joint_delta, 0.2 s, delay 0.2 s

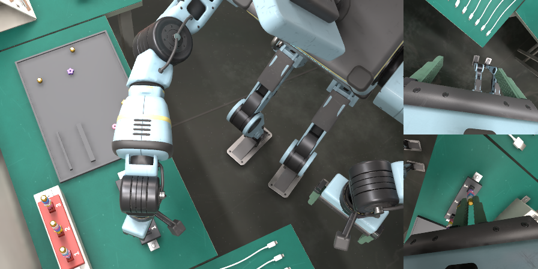R joints 134 -4 -121 40 -57 80 108, 655 -31 901, 1 0 -100, 94 35 1, 12. L joints 6 132 40 115 128 -81 45, 426 284 1056, 0 0 -100, 0 -100 0, 110. Torso joints 353. Base. Camera 833 216 2099, -32 -22 -92, -64 76 4

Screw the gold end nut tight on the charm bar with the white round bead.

R510488454494546489980495 L498500499501499502500500 T501 B500500500
